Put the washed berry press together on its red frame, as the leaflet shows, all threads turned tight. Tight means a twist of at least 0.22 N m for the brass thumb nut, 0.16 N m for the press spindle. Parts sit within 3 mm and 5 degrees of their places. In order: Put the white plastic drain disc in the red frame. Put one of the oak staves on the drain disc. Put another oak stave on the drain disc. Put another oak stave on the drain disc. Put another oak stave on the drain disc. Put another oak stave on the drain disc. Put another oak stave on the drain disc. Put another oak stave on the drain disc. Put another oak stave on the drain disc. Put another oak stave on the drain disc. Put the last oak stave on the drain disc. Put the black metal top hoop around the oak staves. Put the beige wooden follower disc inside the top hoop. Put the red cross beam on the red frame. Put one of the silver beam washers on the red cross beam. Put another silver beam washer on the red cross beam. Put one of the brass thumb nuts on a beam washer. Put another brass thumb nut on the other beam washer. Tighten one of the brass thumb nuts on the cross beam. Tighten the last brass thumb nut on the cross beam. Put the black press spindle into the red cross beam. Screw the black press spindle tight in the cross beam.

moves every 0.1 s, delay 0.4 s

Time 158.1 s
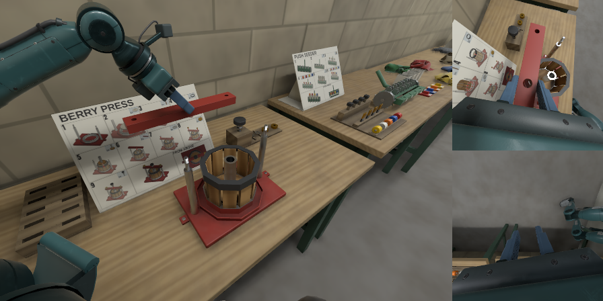C538 R655556280500600500435500424033e630522211 L477553360546580538558505419038e390534305 E523538

L523508489e514498510
L508512495
L500507499
hold
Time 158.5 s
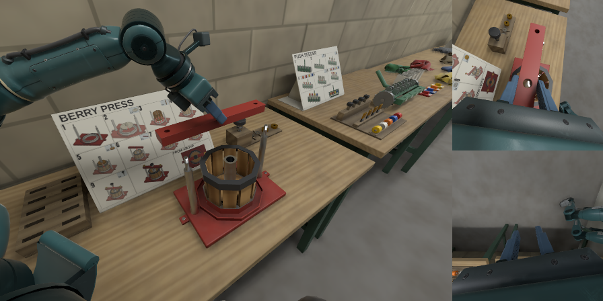C538 R655556280500600500435500424033e630522211 L497555352548580536559502419038e400530314 E523538

hold
hold
hold
hold
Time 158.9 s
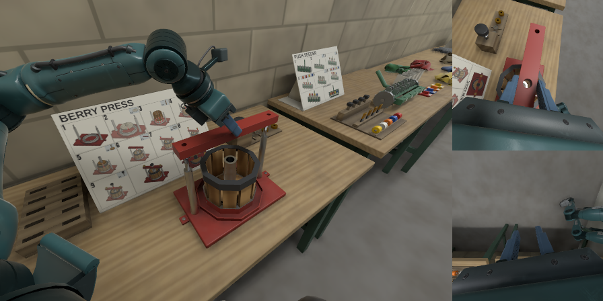C538 R655556280500600500435500424033e630522211 L503561349549580535558500418038e404531317 E523538

L498496499
hold
L498496499501500499500
hold
hold
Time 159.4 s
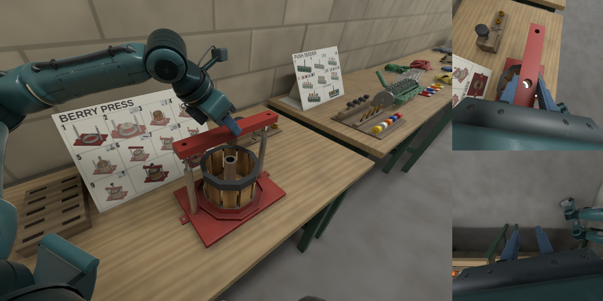C538 R655556280499600500435500424033e630522211 L503561350549580535558500418038e404531317 E523538

hold
L500497499
L500499499
L499501499500500499500
L499501499500500498500
